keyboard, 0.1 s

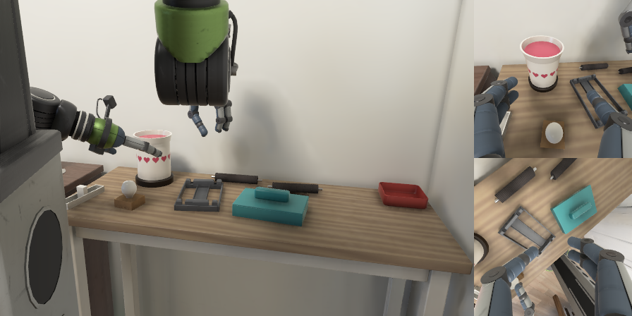R -54 188 868, 25 94 -23, 70 -34 -63, 45, tips 0 -32 146, 12 31 147, -12 31 147. L -240 243 859, 33 50 80, 92 0 -39, 108, tips 0 63 146, 12 -62 147, -12 -62 147. Base. Camera 369, 1 29 96, 100 -2 0

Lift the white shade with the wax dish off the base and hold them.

B 14 -6 1.2
